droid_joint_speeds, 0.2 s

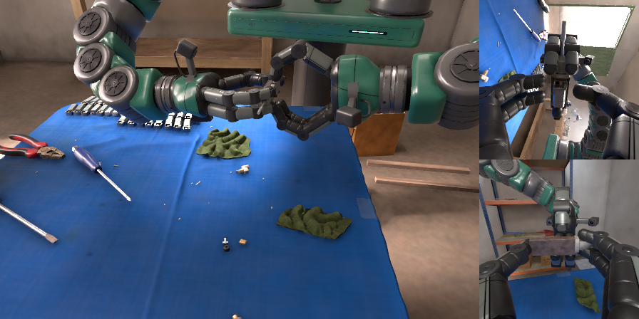R joints -8 29 13 11 81 37 -41, 750 23 881, -5 99 14, 100 5 2, 56, tips 0 -41 145, 12 33 146, -12 31 146. L joints -18 26 22 9 61 35 56, 754 27 881, -2 -99 -16, 0 -16 99, 32, tips 0 25 129, 12 -24 131, -12 -24 131. Camera 1211 144 1088, -77 -29 -57, -33 94 -2

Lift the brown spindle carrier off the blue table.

[0.00, 0.00, 0.00, 0.00, 0.00, 0.00, 0.00, 0.67, 0.000, 0.000, 0.000, 0.000, 0.000, 0.000, 0.000, 0.000, 0.000, 0.07, -0.01, -0.03, 0.01, -0.02, 0.00, -0.02, 0.75, 0.000, 0.000, 0.000, 0.000, 0.000, 0.000, 0.000, 0.000, 0.000]
